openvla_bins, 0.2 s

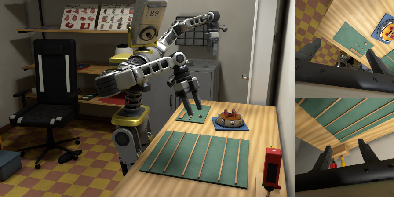R 187 44 1199, 35 94 3, 62 -25 74, 63. L 385 -280 1829, 1 95 30, 10 30 -95, 110. Base. Camera 640, -1 -95 -30

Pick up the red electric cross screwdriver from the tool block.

128 128 128 128 128 128 146 128 128 128 128 128 128 255 128 128 151
